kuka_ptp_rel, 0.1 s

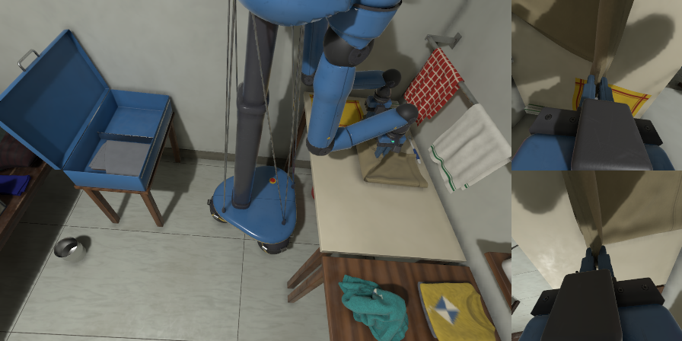R joints -17 2 111 -1 -108 -73, 441 -111 431, 9 1 -100, 100 0 9, 11. L joints -19 3 109 -2 -108 -72, 443 95 432, 9 0 -100, -100 1 -9, 11. Torso joints 763. Base. Camera -146 -814 1215, 6 58 -81, 99 3 10

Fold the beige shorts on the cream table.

R: PTP_REL {A1 0.26, A2 0.76, A3 -1.05, A4 0.03, A5 0.27, A6 -0.24}
R: GRIP(5.5)
L: PTP_REL {A1 0.27, A2 0.75, A3 -1.07, A4 0.03, A5 0.30, A6 -0.25}
L: GRIP(5.1)
